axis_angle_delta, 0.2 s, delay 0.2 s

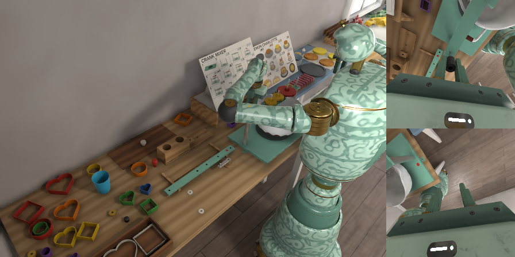R 253 -420 1119, 0 1 -100, -25 -97 -1, 42. L 397 152 1081, 0 0 -100, -97 -26 0, 20. Base. Camera -273 1162 1943, 56 -52 -65, -68 -73 0

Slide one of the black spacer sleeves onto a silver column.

right position: 0.0 0.0 0.0
left position: 0.3 -0.1 -0.3; rotation: -0.30 0.92 -0.26 0.1; gripper: 0.1
base: 0.0 0.0 0.0
